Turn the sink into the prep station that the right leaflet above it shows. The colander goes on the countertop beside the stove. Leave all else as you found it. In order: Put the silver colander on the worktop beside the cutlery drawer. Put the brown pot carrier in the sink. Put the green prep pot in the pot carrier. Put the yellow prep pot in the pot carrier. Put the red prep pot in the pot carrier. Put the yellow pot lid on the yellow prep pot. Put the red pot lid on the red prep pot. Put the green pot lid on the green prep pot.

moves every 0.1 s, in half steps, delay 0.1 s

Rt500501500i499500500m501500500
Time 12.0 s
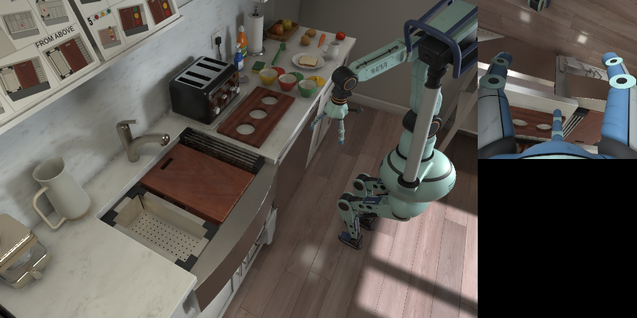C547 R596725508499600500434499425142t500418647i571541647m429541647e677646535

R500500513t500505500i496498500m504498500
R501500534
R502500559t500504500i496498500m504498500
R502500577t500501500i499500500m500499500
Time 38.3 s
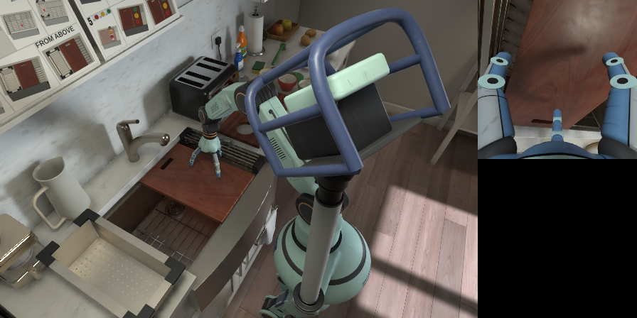C547 R464756487492599485452483414142t500418646i571541646m429541647e511639445

R500500500499500502500
hold
hold
R500518500
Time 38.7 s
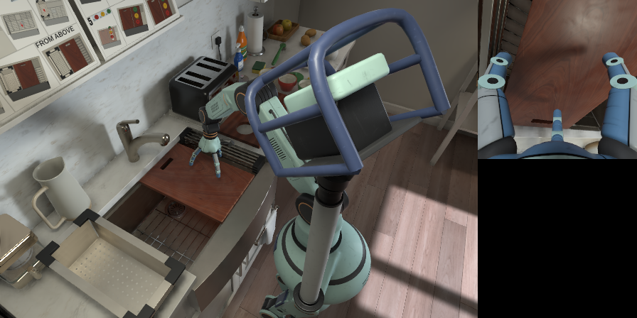C547 R464756487491598485452482414142t500418646i571541646m429541647e511639445

R498538499
R494540488
R486528475
R475514454t500503501
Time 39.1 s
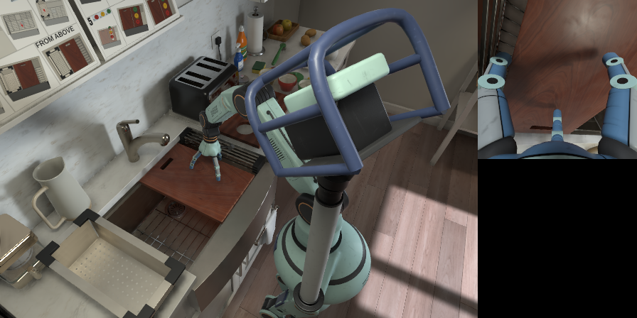C547 R463763485491598485452482414142t500414645i571541646m429541647e508642446

R464506431500500500500t500508504
R458502422t500511505
R455502419t500514506
R454500418t500516507
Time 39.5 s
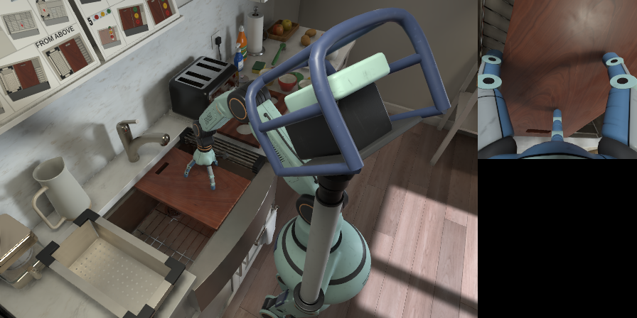C547 R456764472492599486451484414142t500408642i571541646m429541647e504640439

R454500418t500518507
R454500418t500518507
R455502419t500518506
R456502422t500517506
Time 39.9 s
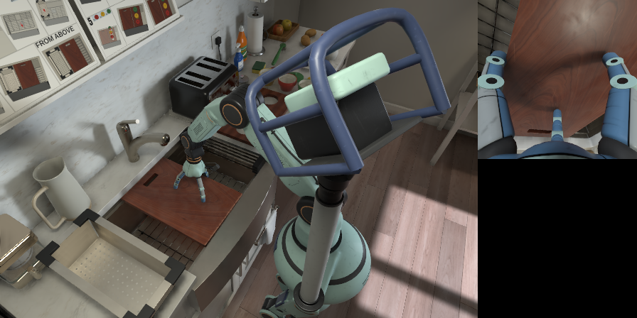C547 R447764456492599486451484414142t500414645i571541646m429541647e499638430

R458500426t500516505
R465502437t500515505
R473502450
R477502458
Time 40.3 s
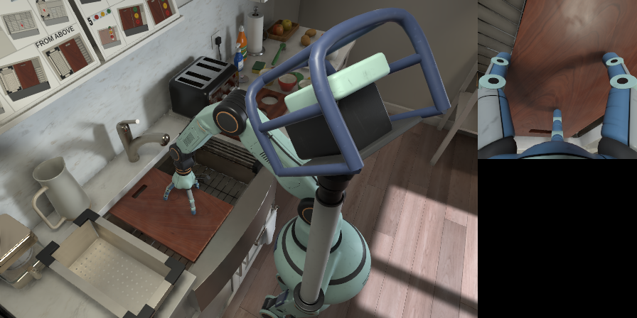C547 R439764443492599486451484414142t500419647i571541646m429541647e495638424

R479500462
R479502464t500512503
R479502467t500512503
R485502476t500511503
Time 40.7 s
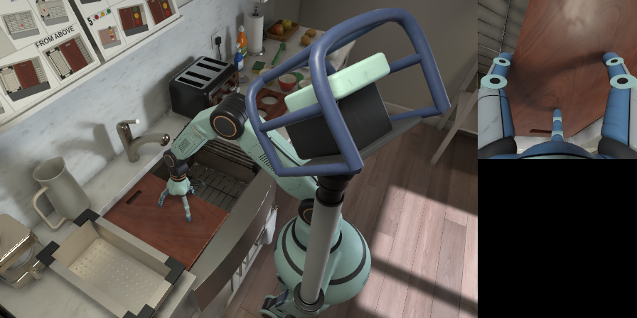C547 R435764436492599486451483414142t500421648i571541646m429541647e493639420

hold
R499500492
Rt500512504
R499498494
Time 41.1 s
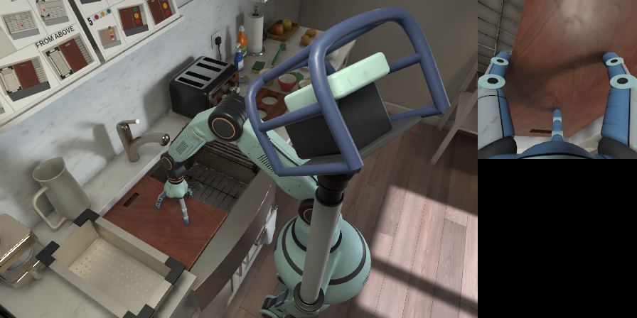C547 R434764435491599485452483414142t500418646i571541646m429541647e493639420

R508488509
R520472527
R530448540
R538430546t500498499
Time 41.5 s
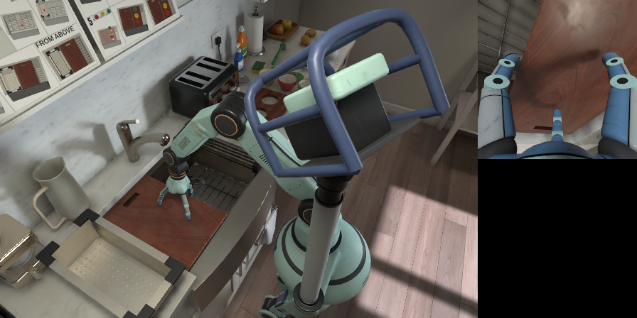C547 R438758440491598485452482414140t500429650i571541646m429541647e497635422

R546424549t500491497
R551428553501500498500t500490497
R557448565502500497500t500493498
R559470579504500495500
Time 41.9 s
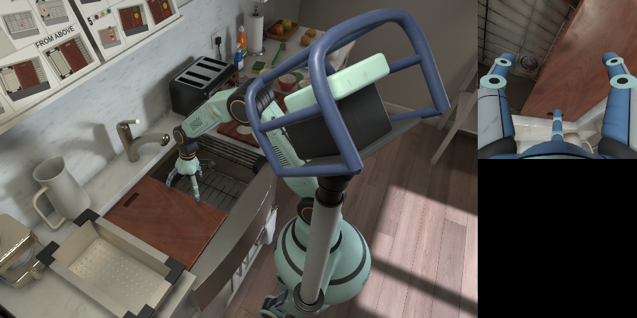C547 R449744452491599486452483414142t500420647i571541646m429541647e509626424

R561486585505500496500
R562492588506498495500
R563492587506498495500
R563492587505500496500
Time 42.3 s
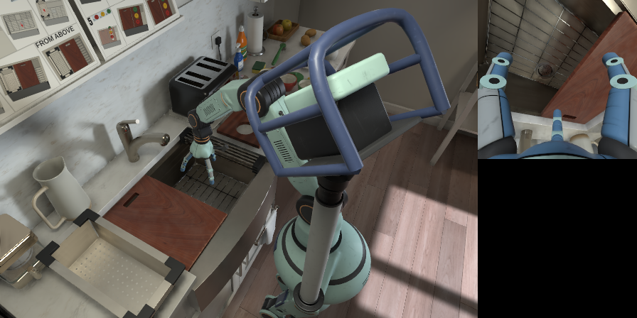C547 R463741470494599489452488413142t500418647i571541646m429541647e515625430

R563494587507500498500
R563494587508500496500
R561494585506500495500
R563494587506500495500
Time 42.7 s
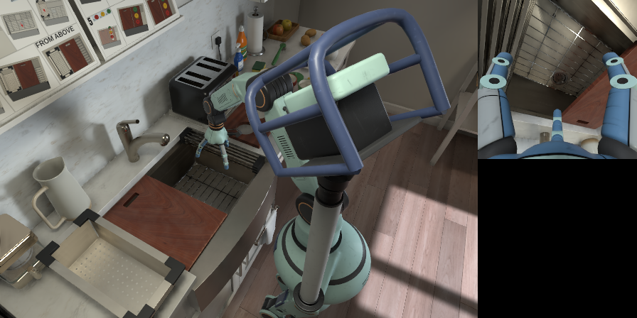C547 R477740489496600493452492413142t500418647i571541646m429541647e521626438

R560494587507500498500
R560494584507498498500
R558494580505498496500
R551494573505500496500
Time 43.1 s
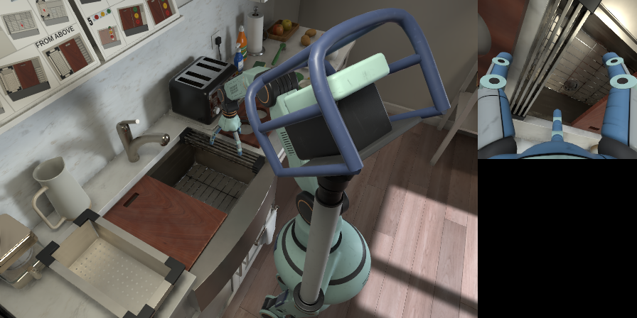C547 R490738508498600497452497412142t500418647i571541646m429541647e526629445

R541496555505500496500
R530498540
R514498521503500500500
hold
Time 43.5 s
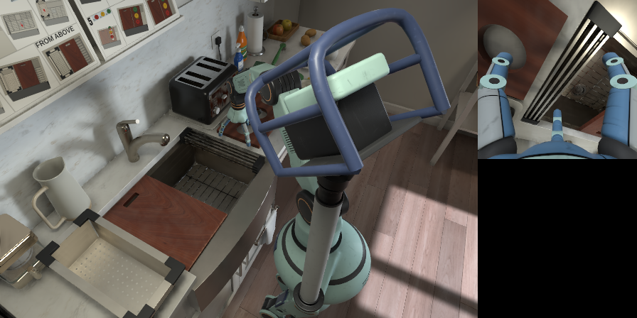C547 R497737517500600499452499412142t500418647i571541646m429541647e528631449

hold
hold
B500499500
B501496500
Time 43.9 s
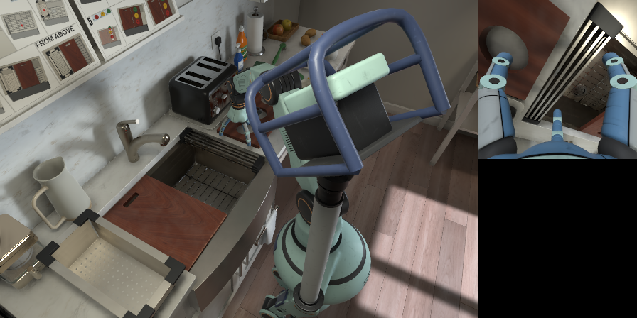C547 R497737517500600500452500412142t500418647i571541646m429541647e528631449

B501491499
B502486499
B502482499
B503478499
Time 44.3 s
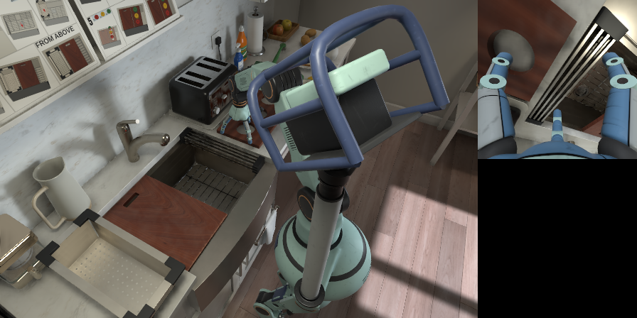C547 R499737522500600500452500412142t500418647i571541646m429541647e530631455

B503474499
B504471499
B504468498
B505466498
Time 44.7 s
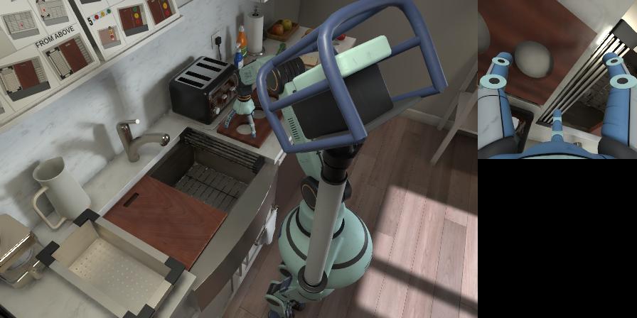C547 R504737534500600500452500412142t500418647i571541646m429541647e535631466

B505464498
B505463498
B505462498
B505463498
